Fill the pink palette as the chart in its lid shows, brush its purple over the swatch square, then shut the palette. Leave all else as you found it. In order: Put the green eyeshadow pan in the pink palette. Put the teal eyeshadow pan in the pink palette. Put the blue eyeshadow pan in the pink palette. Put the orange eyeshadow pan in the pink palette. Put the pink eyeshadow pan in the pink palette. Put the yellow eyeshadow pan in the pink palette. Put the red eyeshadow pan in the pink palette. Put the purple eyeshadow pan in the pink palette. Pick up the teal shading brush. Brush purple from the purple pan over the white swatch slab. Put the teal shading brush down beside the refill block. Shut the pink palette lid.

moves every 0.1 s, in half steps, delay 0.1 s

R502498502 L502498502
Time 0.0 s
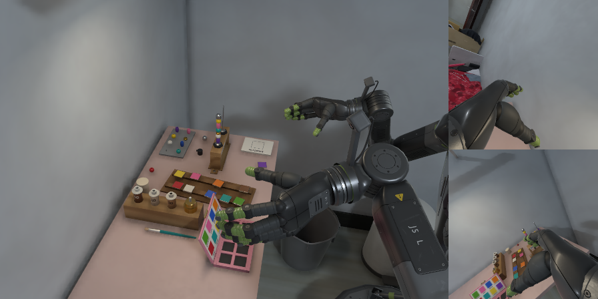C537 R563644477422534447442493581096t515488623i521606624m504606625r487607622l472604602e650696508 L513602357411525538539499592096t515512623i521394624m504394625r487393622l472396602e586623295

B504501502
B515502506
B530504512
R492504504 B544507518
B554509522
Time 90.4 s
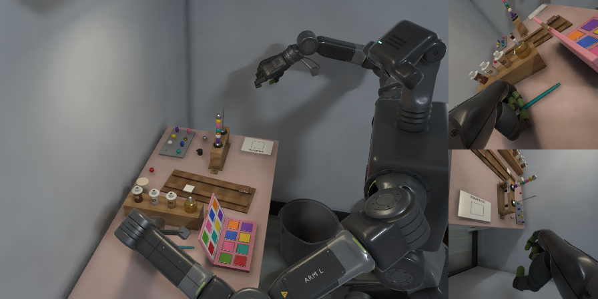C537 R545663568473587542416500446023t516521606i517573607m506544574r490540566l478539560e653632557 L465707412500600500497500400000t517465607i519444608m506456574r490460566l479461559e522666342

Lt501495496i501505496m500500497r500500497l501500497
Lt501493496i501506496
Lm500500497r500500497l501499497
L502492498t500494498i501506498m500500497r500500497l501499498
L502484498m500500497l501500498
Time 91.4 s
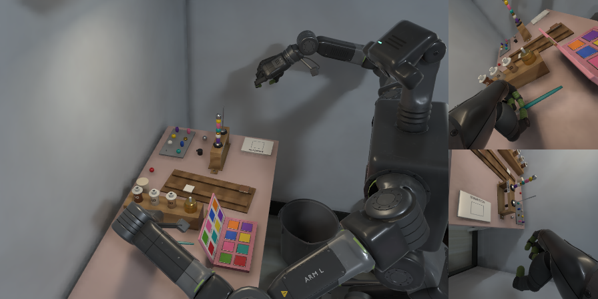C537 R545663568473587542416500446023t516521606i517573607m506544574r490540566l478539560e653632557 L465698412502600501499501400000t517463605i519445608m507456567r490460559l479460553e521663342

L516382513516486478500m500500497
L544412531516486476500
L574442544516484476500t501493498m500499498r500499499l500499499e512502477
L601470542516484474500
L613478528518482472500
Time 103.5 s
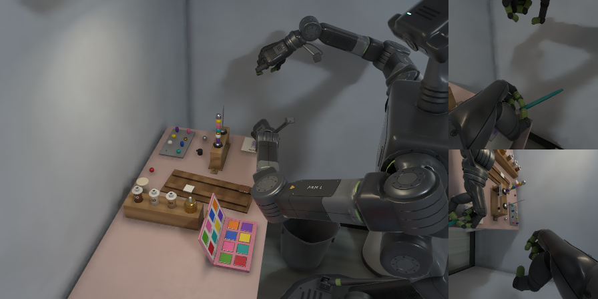C537 R545651568473587542416500446023t516521606i517573607m506544574r490540566l478539560e651626556 L555698539549569553552526418000t518464606i519446607m507455562r490457556l478458551e540661416

hold
L500498486
L497498479
L482498483
L468496497
L455498505
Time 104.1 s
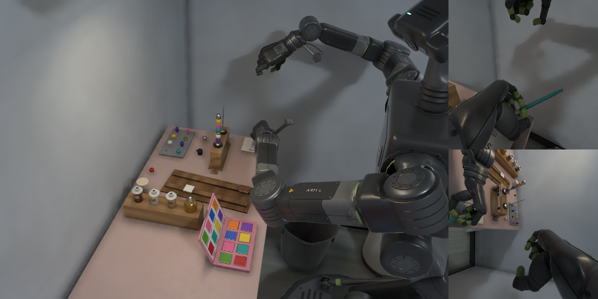C537 R545651568473587542416500446023t516521606i517573607m506544574r490540566l478539560e651626556 L554698537549569553552526418000t518464606i519446607m507455562r490457556l478458551e538662413

L454498507e489462521
L466498495e491484503
L485496481e492506485
L512496476
L534498479
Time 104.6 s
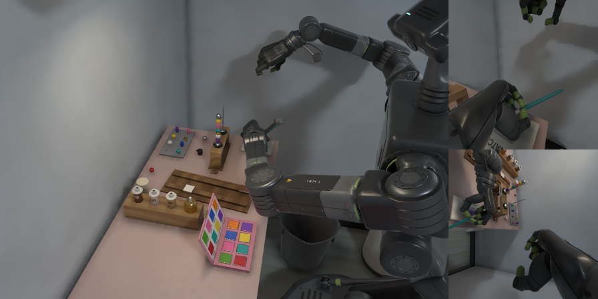C537 R545651568473587542416500446023t516520606i517573607m506544574r490540566l478539560e651626556 L546698537549570553552526418000t518464606i519446607m507455562r490457556l478458551e535656414

L549498485
L545498487
L529498482
L508498477
L482498483
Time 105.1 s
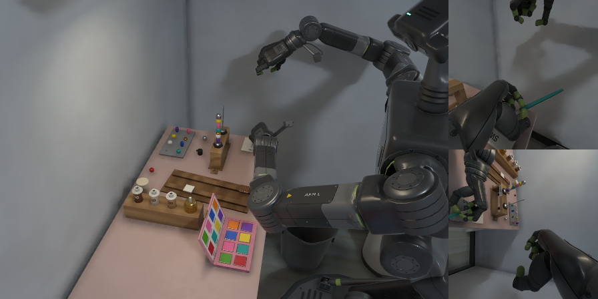C537 R545651568473587542416500446023t516521606i517573607m506544574r490540566l478539560e651626556 L554698533549570553552526418000t518464606i519446607m507455562r490457556l478458551e537664409

L464498495
L456498507
L458494510
L469478503
L483460489
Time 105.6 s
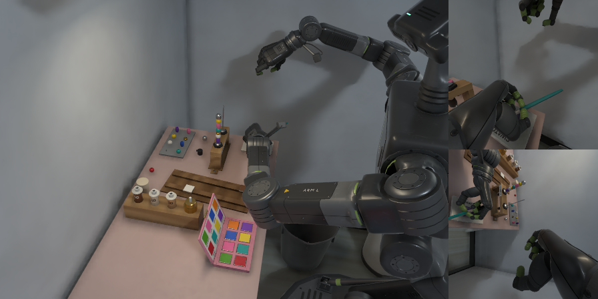C537 R545651568473587542416500446023t516521606i517573607m506544574r490540566l478539560e651626556 L547698533549569553552526418000t518464606i519446607m507455562r490457556l478458551e533658410

L494446461
L492444432
L490452409
L488462405
L492474420
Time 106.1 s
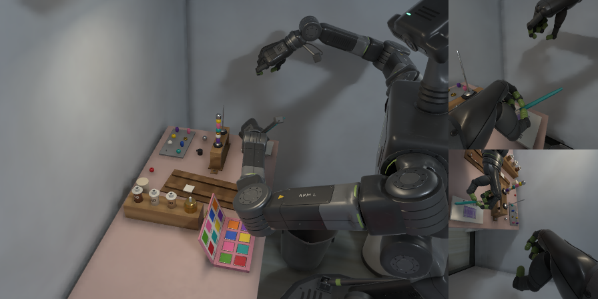C537 R545651568473587542416500446023t516520606i517573607m506544574r490540566l478539560e651626556 L543688523548570553552526419000t518464606i519446607m507455562r490457556l478458551e527657399

L495482441
L499488465
hold
hold
hold
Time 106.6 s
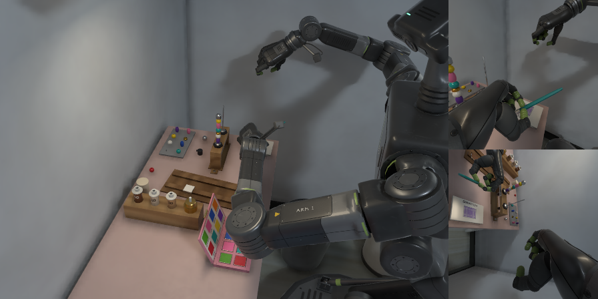C537 R545651568473587542416500446023t516520606i517573607m506544574r490540566l478539560e651626556 L541684511549569553552526419000t518464606i519446607m507455562r490457556l478458551e524658386

hold
L489492480500502502500
L476486462
L455478436497504504500e468444446
L444472418495506505500
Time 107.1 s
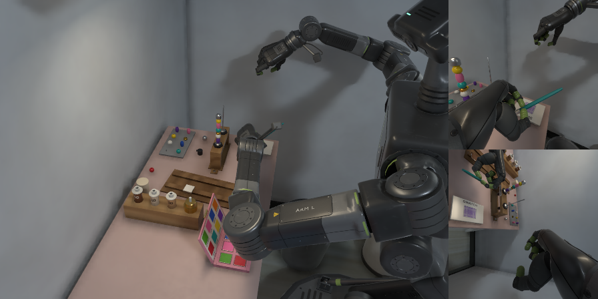C537 R545651568473587542416500446023t516521606i517573607m506544574r490540566l478539560e651626556 L538683507549570552551526418000t518464606i519446607m507455562r490457556l478458551e522656384

L431470406493508509500
L430472404490510511500
L427474406490512511500
L427476408490514511500
L425480408490514511500
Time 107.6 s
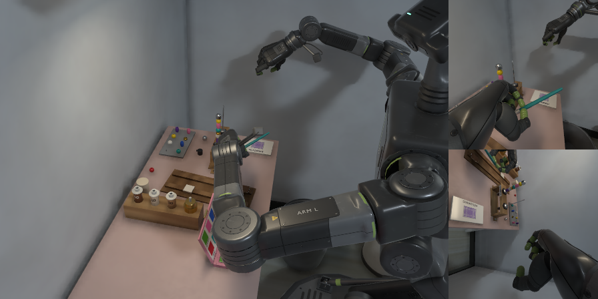C537 R545651568473587542416500446023t516520606i517573607m506544574r490540566l478539560e651626556 L522677486546577544543524413000t518464606i519446607m507455562r490457556l478458551e516641367

L425482408488514512500
L423482407488514514500
L423482407488514514500e504482462
L423484409488514514500e503480468
L421484407488514512500e500478474
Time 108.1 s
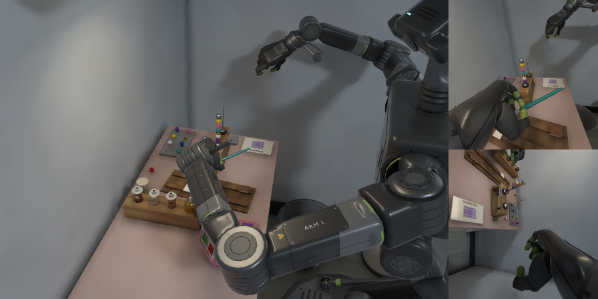C537 R545651568473587542416500446023t516520606i517573607m506544574r490540566l478539560e651626556 L504674464542585532531520407000t518464606i519446607m507455562r490457556l478458551e518640354

L423488407488516512500e501480478
L424490405488516514500e501480482
L426492406488516514500e500478488
L426498404488514514500
L430502404488514512500
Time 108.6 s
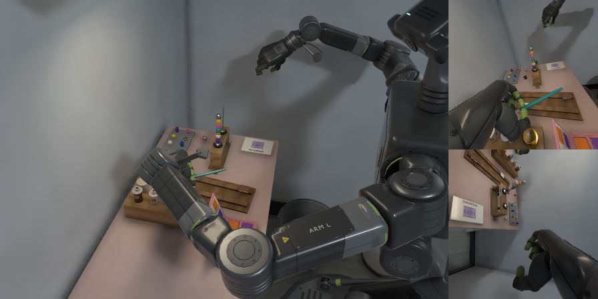C537 R545650568473587542416500446023t516521606i517573607m506544574r490540566l478539560e651626556 L485672442535592519518514403000t518464606i519446607m507455562r490457556l478458551e518635349

L430506402488512514500
L432516404490512513500
L435532409490512513500
L448560427490512511500
L464588448488512512500e496518526
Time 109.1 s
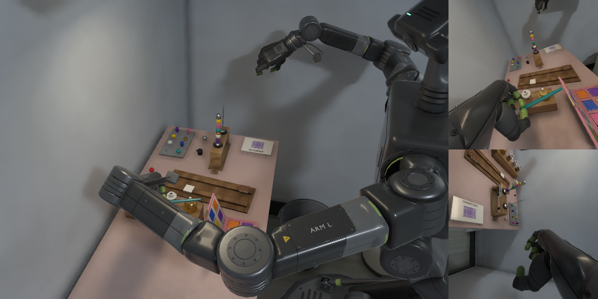C537 R545650568473587542416500446023t516521606i517573607m506544574r490540566l478539560e652626556 L468677421527596509507507400000t518464606i519446607m507455562r490457556l478458551e517633349

L482608475490512511500e499530530
L494610489492510511500e502536529
L502600498493508507500e504538527
L502578498495504505500e503532523
L500554500497502504500e503522521
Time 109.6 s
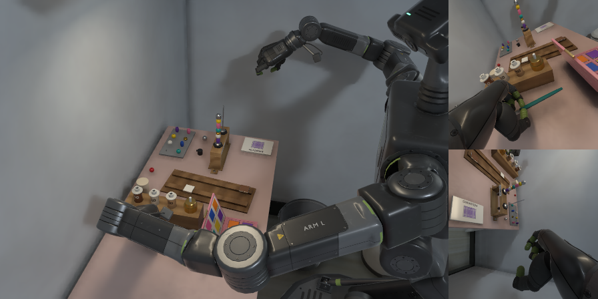C537 R545651568473587542416500446023t516521606i517573607m506544574r490540566l478539560e652626556 L464701416520598500498501400000t518464606i519446607m507455562r490457556l478458551e517640355

L500532500t500496499i501506496
L500512500t500499500i500502499
L502504498t500501500i500499500
Lt500501500
Lt500502500i500498500
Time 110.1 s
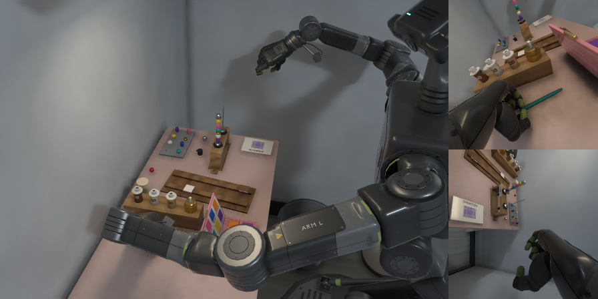C537 R545650568473587542416500446023t516521606i517573607m506544574r490540566l478539560e652626556 L464707416519598499498500400000t518465607i519445608m507455562r490457556l478458551e518643358

Lt500502500i500497500
Lt500506500i499492500m500501502r500501501l500501501
Lt500507501i499491500m500501506r500501502
Lt500504500r500500505l501502505
Lm500500506r500501504l501501504
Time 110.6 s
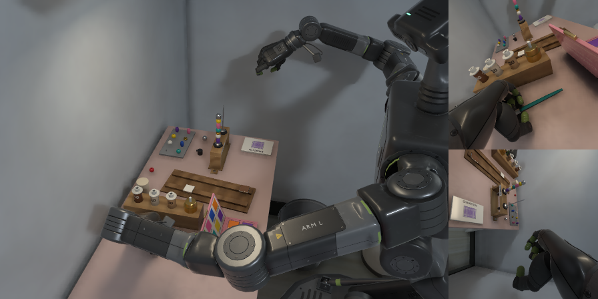C537 R545651568473587542416500446023t516521606i517573607m506544574r490540566l478539560e652626556 L464707416519598499498500400011t518472607i518436608m507456566r490458557l478459552e518644358

Lm500500506r500501507l501501506
hold
Lm500500503r500501504l500501504
Lr500500502
hold
hold
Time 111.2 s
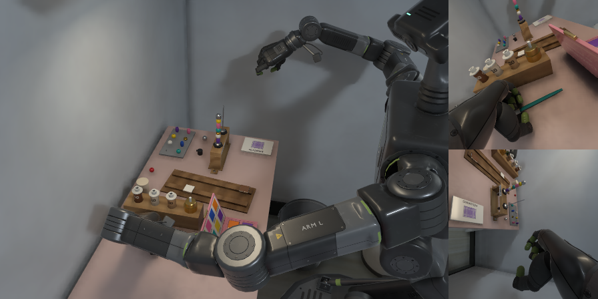C537 R545651568473587542416500446023t516520606i517573607m506544574r490540566l478539560e652626556 L464707416519598499498500400012t518472607i518434608m507456574r490460566l478461560e518644358

L505482495m500500501
L509464491502496498500t499503500i499497500
L524448477505482493500t499508501i499492500
L542448462510464485500t498512502i498487501
L556456450516450478500t497516509i498484510
L561466447518442474500t498515514i498483517
